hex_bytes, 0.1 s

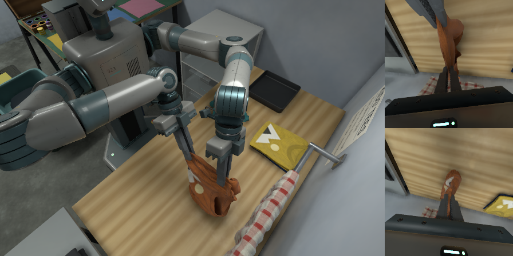R -11 608 320, 29 86 -42, 66 14 74, 8. L 90 606 233, 0 92 -40, 63 31 71, 8. Base. Camera 1608, 0 82 57, 100 0 0

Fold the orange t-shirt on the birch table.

8438C288182981E7E0EF98118DF8688488127EEF46800800800
